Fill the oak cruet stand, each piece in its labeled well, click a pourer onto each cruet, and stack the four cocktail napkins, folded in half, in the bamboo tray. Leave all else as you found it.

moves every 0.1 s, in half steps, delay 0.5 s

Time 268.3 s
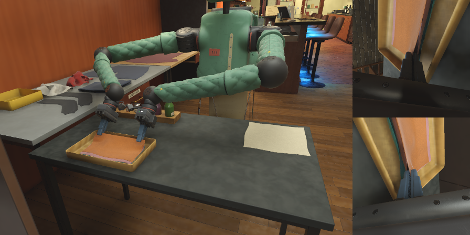C524 R408620485474570433474429435002e383555638 L456620466474570434526571565002e589551469

R502496502
hold
L502496502
hold
R503492505 L503492505
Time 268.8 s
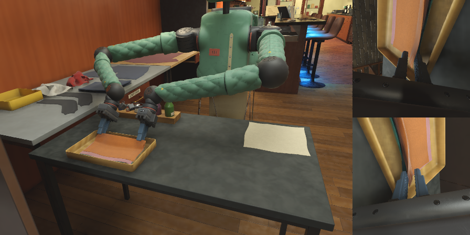C524 R409620486474570434474429435015e383555639 L456620467473570434526572565015e589552469

R505488509500500502500 L505488509
R508482513 L508484515e489494502
R509478518 L509480518498498500500
R511474522 L511474522
R511470522500500500503 L510470524500498500503
R509468518504500499500 L509468520506500499500
R508466513513500496507 L508466513513500496507
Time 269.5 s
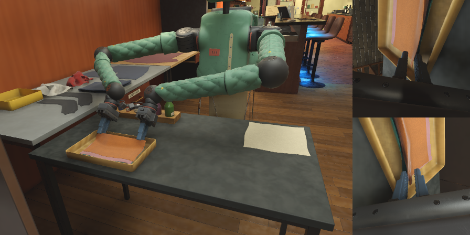C524 R409620487474570433474428435015e383554640 L456619468473570434526572565015e589551469

R505466507519500493500 L505466507521500493500
R501464504526500490505 L503464505526500492505
R502464502528500490500 L502464502526500490500
R504462501526500490504e501480456 L502462502526500490504
R504460501526500490500 L502462500528500490500
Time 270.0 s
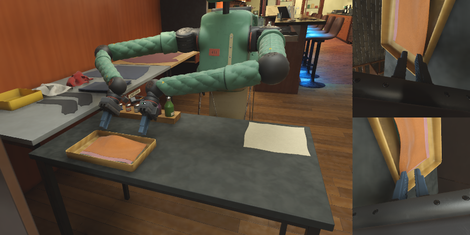C524 R411614492474571434474429434018e382552644 L458614473474570434526571565018e590548469

R504460503528500490504 L504462501528500490504
R504464503528500490500 L504464503528500490500
R504462501526500490504 L502460502526500490504
R502464502524500490500 L502464502524500492500
R502468502521500493500 L504470503519500493500
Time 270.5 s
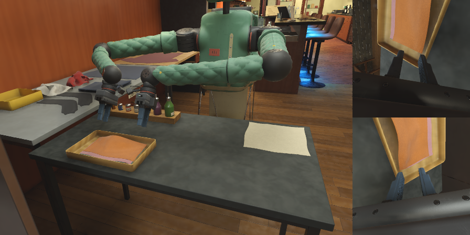C524 R411605493480585451469447421031e382547639 L459605474480585451531553579031e591544468

R504474503515502494500 L504476503515500494500e481498505
R504482503511500496500e502494474 L504484503511500496500
Re503498478 L502488502
R502492500502500500500
hold
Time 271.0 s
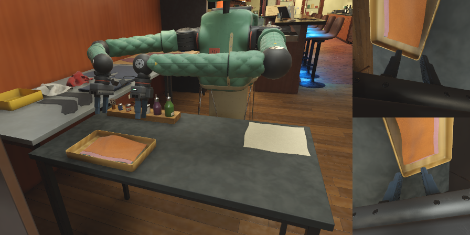C524 R412596493489595472465470411039e382543630 L459596474489595472535530589039e590542468

hold
hold
hold
R514496502 L514498502
R528496502 L528498502
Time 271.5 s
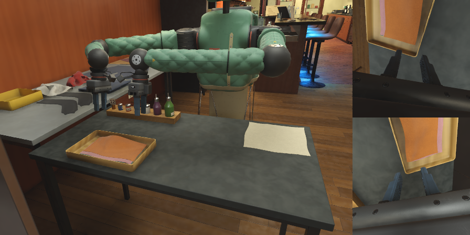C524 R412592493492598481464479409039e383541626 L459592474492598480535521591039e589540468

R544496501502500500500 L545498499502500500500
R557496499 L557496499
R569498499502500498500 L569498501502500498500
R581498501502500498503 L579498502502500498503
R583498501e510504453 L583498501502500498500e567508488
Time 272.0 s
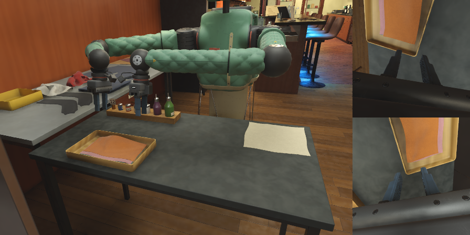C524 R413593493492598481464479409039e383542625 L460593474492598480536521591039e590541468

R585498501502500498500e510502451 L585498499504500499500e568506491
R585498501504500499500 L585498499e572504491
R583498501 L583498501502500498500
R587500500502498498500e515508444 L585498501502498498500
R585498499502498498500 L585496501504498499500
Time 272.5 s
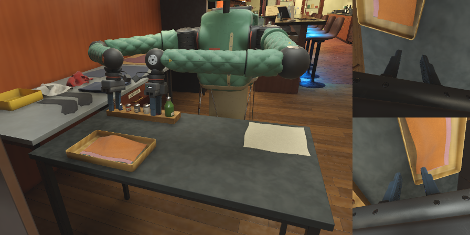C524 R428593493493598482464481409039e384543619 L475593474492598482536520591039e604542465

R583498501504500499500 L585498501504500499500
R585500501 L585500501
R585498499502500498500 L585500499503500496500
R583498501502500498500e527506435 L583500501505500497500
R585498501502500498500e527502435 L583500501
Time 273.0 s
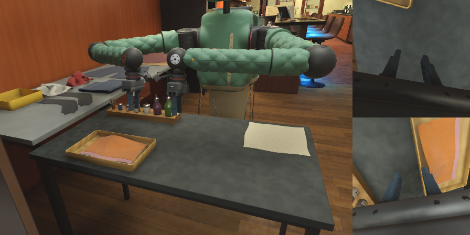C524 R452593492494599485464484408042e386543607 L499593473493599484535517592042e625542462

R585498499502500498503 L583498501502500498503
R583498499 L583498501502500498500
R585498501504500499500 L585498501504500499500e576500518
R585498501 L585498501
R585498501 L585498501502500498500
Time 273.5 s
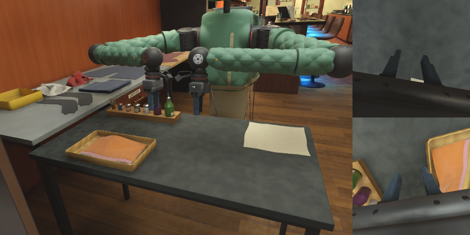C524 R471594492495599487464486408042e391544593 L518594473495599487536514592042e646543463

R583500501502498498500 L583500501504498499500
R583500501504498499500e545508432 L583498501
R583498499e547506433 L583498501502500498500
R583498501502500498500e549504435 L583498501502500498500
R585500501502500498500 L583498501502500498500
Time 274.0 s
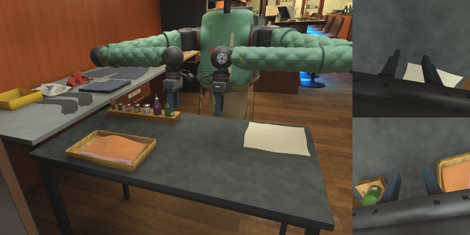C524 R493594491496599490464489408045e398545577 L540594473496599489536511593045e668543468

R583498501502500498503 L581498501504500499503e571500540
R581498501502500498500 L579498502e564492541
R579500502502500498500 L581498503502500498500
R579500502502500498500 L581498503502500498500
R581498501502500498500 L581498503503500496500
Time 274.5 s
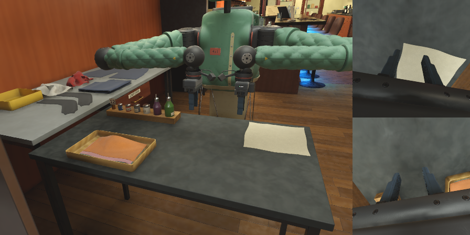C524 R515595491496600492464492407045e409546560 L562594473496600492536509593045e690543476

R581500503502500498500 L581498503503500496500
R581498503502498498500 L579498502502500498500
R581498501502498498500 L581498503504500499500
R581498501502500498500 L581498503
R581498503502500498500 L581498501502500498500
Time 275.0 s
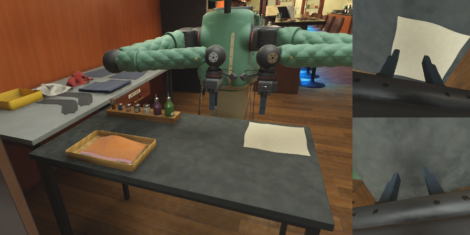C524 R539595490497600495464494407048e424547544 L586595472498600495536506593048e710542488

R581498503502500498503e572508457 L579498502502500498503
R579502502502500498500e569506460 L577502502502498498500
R571510501502500498500e566512466 L571508501502498498500
R554524503e552522476 L554522503502500498500
R538540502e537532486 L538540502
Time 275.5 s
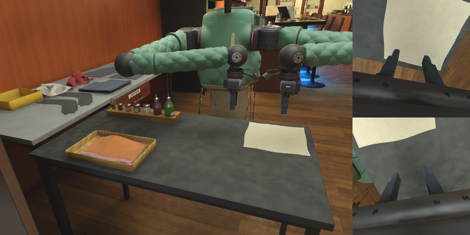C524 R561595490498600498464497407048e440549530 L608595472499600498536503593048e728541504

R518558501500500498500e523542496 L520558501
R506570501e512544502 L506570501
R500580502 L500578502
R500578502 L500576502
R500570502 L500568502
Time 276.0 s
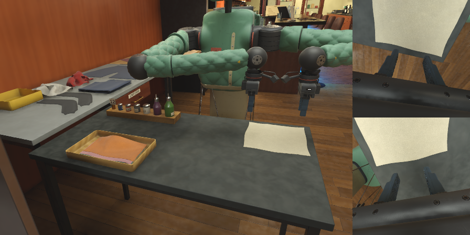C524 R579599489499600500464499407051e456551521 L626599472500600500536500593051e741540519

R499560504 L499560504
R497542504 L499544504
R499530504 L500528502e490506488
R500512502 L500512502e493500491
hold
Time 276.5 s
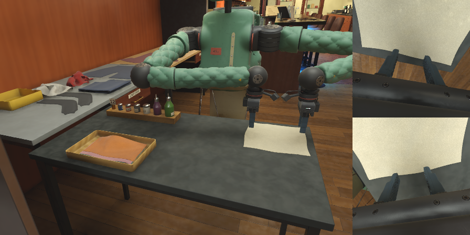C524 R581619489500600500464500407051e459562522 L628619471500600500535500594051e742543521

hold
hold
hold
hold
R496498501 L496496501
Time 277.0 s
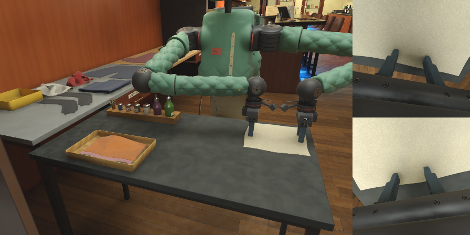C524 R581628489500600500465500407051e459568523 L628628471500600500536500593051e741545520

L493496503
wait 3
R500498502 L500498502
R498500502 L500500502
R498502502 L500502502
R500504502 L500502502
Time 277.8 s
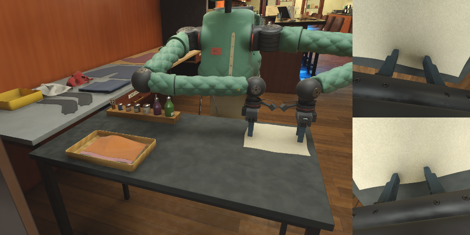C524 R580628489500600500464500407051e459568523 L627628471500600500536500593051e740545519

R499504504 L500502502
R499504504500500500497 L500502502
L500504502
L500504502500500500497
R500504502500500500496 L500504502500500500493
L500502502
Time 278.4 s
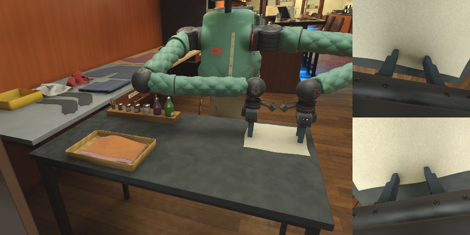C524 R580629489500600500464500407051e459568523 L627629471500600500536500593051e740546519

hold
R500502502
R500502502500500500494 L500502502500500500494
hold
hold
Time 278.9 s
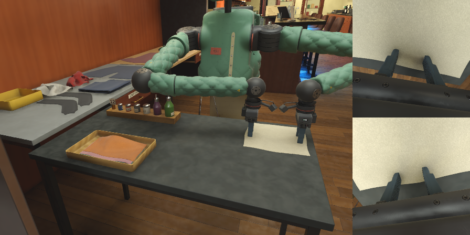C524 R580629489500600500464500407045e459569523 L627629471500600500536500593048e740546519

hold
R500502502498500500495 L500500502500500500495
hold
L499502504
hold
R498502502500500500494 L500502502500500500494
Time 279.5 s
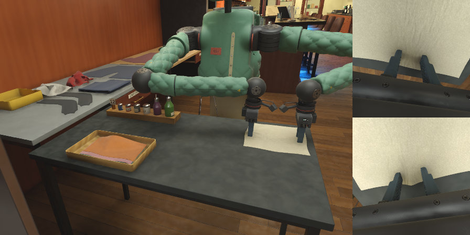C524 R580629489499600500464500407040e459569523 L627629471500600500536500593039e740546519

hold
hold
hold
R500502502500500500495 L500502502500500500495
hold
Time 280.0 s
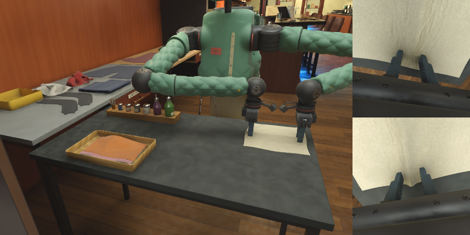C524 R580629489499600500464500407035e459568523 L627629471500600500536500593035e740546519

hold
hold
R499504504498500500494 L499502504500500500495
hold
R498502502
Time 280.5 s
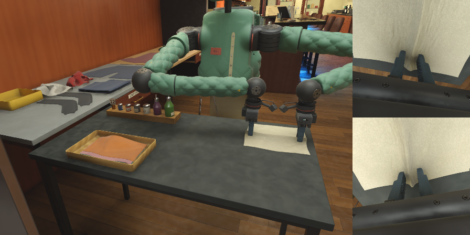C524 R580629489499600500464500407025e459569523 L627629471500600500536500593025e740546519

hold
R498502502500500500495 L499502504500500500494
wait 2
R500504502
R500504502500500500496 L500502502500500500495
hold
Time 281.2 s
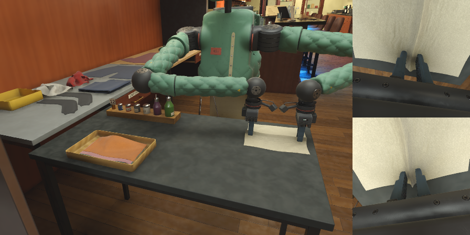C524 R580629489500600500465500407019e459569523 L627629471500600500536500593020e740546519

R498502502500500500497
hold
R498502502500500500497 L500502502500500500497
hold
R497504504498500500505 L499502504500500500504
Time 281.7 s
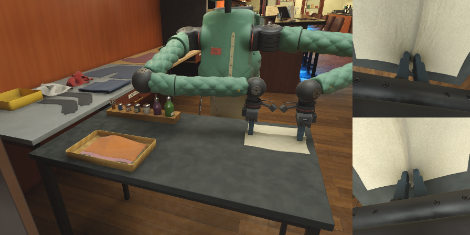C524 R580629489500600500465500406011e459569523 L627629471500600500536500593010e740546519

hold
R498502502500500500495 L500502502500500500495
hold
R499504504
hold
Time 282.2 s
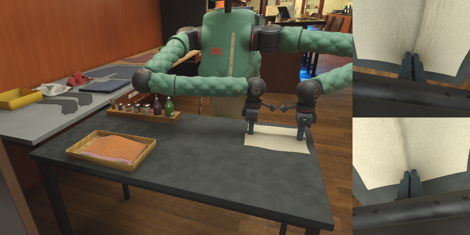C524 R580629489500600500465500406002e459569523 L627629471500600500536500593004e740546519

hold
R499502504
hold
hold
hold
hold
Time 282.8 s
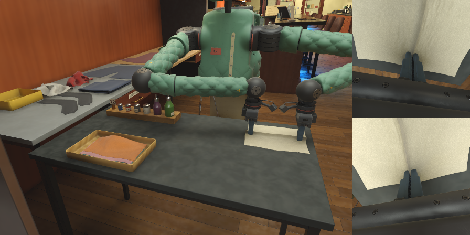C524 R580629489500600500465500407002e459569523 L627629471500600500536500593002e740546519

R500498502 L499496504
R499490504 L499490504
R499478504 L500478502
R497468504 L498468502
R498460502 L497460504
R500458502 L497456504
R500454502 L500452502
R499452504 L500452502
R499450504 L500448502
R500450502 L500448502
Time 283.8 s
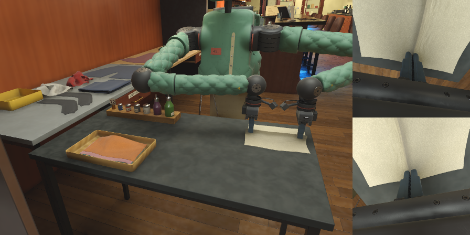C524 R580626489500600500465500406002e459567523 L627626471500600500536500593002e741545520

R500448502 L500448502
R498446502 L498446502
R498444502 L497444504
R500440502e503464492 L500440502
R499434504e503462492 L500434502
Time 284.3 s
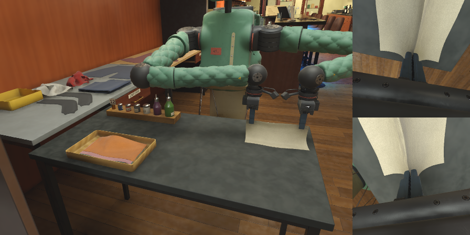C524 R580614489500600500465500407002e458561522 L627614471500600500536500593002e742543521

R496430501 L494430501
R482440499 L482440501
R466454495498500502500 L466454497498500500500e474490461
R446476493496500501500 L447476491
R433490489496500501500 L431488487496500501500
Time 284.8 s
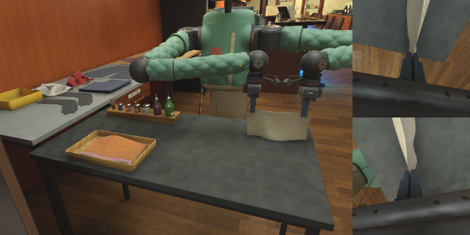C524 R580600489500600500465500406002e458554520 L627600471500600500536500593002e742540522

R425496486496500501500 L425496486494500501500
R425498486496500501500 L425498488493500503500
R427496488493500503500 L427498488495500503500
R427498490 L427498488496500501500
R427496488495500503500 L427496488494500501500
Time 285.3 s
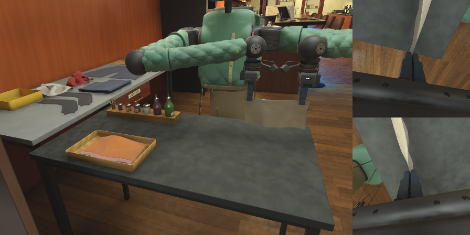C524 R574587488499600498465498406002e453546522 L621587470500600499536501593002e738538515

R425498488496502501500 L425496486493500503500e440502446
R423496488494502501500 L423496486493500503500
R425498488494500501500 L425496488
R427500488495500503500 L427500488496500501500
R427496486495500503500 L427496488493500503500
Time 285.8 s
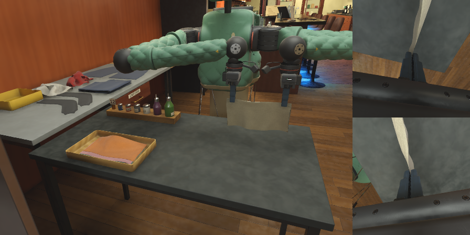C524 R554587484497600494465494407002e438545531 L601587466498600495535506593002e724539499

R427496486493500503500 L427496488493500503500e432504455
R425496488e455500543 L425496488493500503500e428502456
R425496488496500501500e461498542 L425496486e430506458
R423492486494500501500e461490542 L425494486496500501500e427504462
R427502490493500503500e465504541 L427500488494502501500e427506464
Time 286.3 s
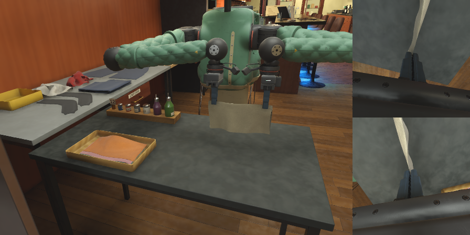C524 R536587481496599490464490407002e425544543 L583587463497600491535510593002e707540486

R427498488e465506541 L427498488493502503500e426508468
R425494486496500501500 L425494486493500503500e426504468
R427498488496500501500e471504540 L427498488
R425498488493500503500 L425496486494500501500e424508472
R425492488493502503500e474494536 L423492486493500503500e423508478
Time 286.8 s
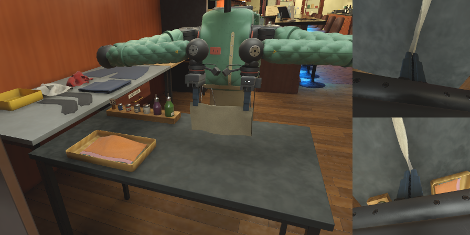C524 R515587477494599486465485408002e413542554 L562587459495599486535514592002e690540476

R427502490496502501500 L427502490495500503500
R427492486494500501500 L427492486493500503500
R427500488493500503500 L429500489
R427496486 L427496486493500503500
R427496486495500503500 L427496486493500503500
